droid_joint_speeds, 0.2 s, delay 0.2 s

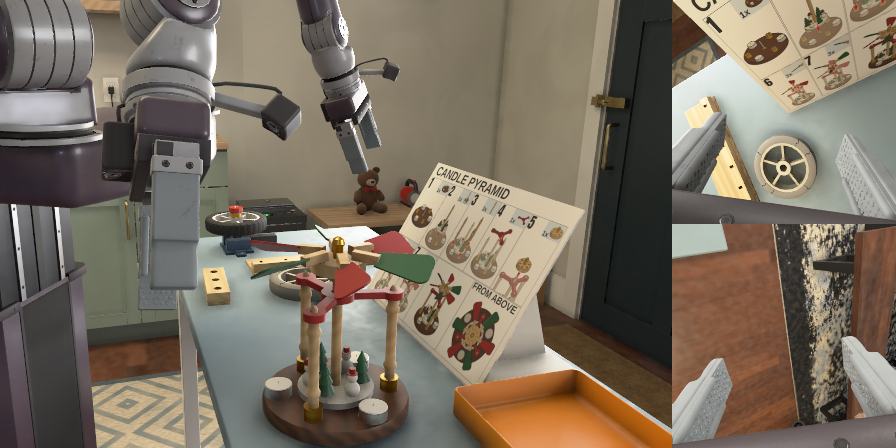R joints 32 -3 46 112 95 -18 17, 322 -439 304, 15 -47 -87, 49 -73 48, 94. L joints 10 10 19 135 69 -13 91, 368 289 297, 30 27 -92, -10 -95 -31, 94. Torso joints 854. Base. Camera 512 -824 459, -17 95 -26, 98 18 2

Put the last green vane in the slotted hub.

[0.00, 0.00, 0.00, 0.00, 0.00, 0.00, 0.00, 0.00, 0.20, 0.13, -0.09, -0.10, 0.18, -0.12, -0.09, 0.00, 0.000, 0.000, 0.000, 0.00]
